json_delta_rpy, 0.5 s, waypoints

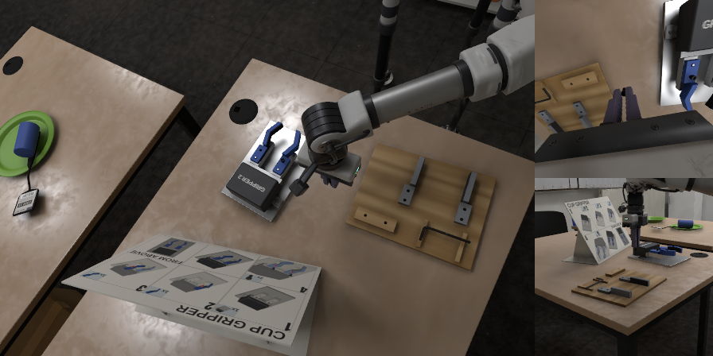R 751 -206 107, 1 0 -100, -24 -97 -1, 8. Camera 1023 -122 821, -32 -28 -90, -25 94 -21

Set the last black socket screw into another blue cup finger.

{"arm": {"position": {"x": -55.8, "y": -155.7, "z": 3.0}, "rotation": {"roll": -0.1, "pitch": 0.2, "yaw": -3.4}, "grip": 0.00}}
